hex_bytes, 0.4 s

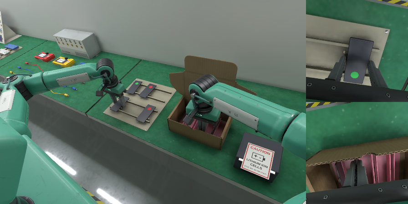R 99 603 445, 0 100 0, -86 0 52, 3. L -273 626 671, 0 100 0, -84 0 54, 49. Base. Camera 1449, -11 69 71, 99 16 0

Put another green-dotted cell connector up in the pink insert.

7FF7FB7FF800800800D6C7FF7FB80280280D80C9D7800800800
